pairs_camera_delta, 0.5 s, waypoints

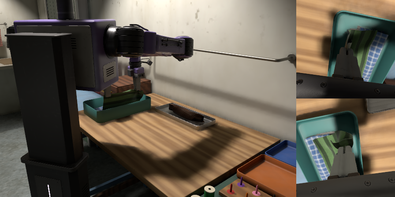R -61 -60 1440, 6 93 35, 61 25 -75, 3. L -212 -22 1332, -2 95 30, -60 -25 76, 2. Base. Camera 536, -1 -95 -32

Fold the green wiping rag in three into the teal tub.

R: position x=-7 y=+13 z=+16 rotation rx=-11.9 ry=+2.5 rz=-9.3 grip=+1 | L: position x=-4 y=+14 z=+12 rotation rx=-11.7 ry=+1.8 rz=-8.6 grip=+2
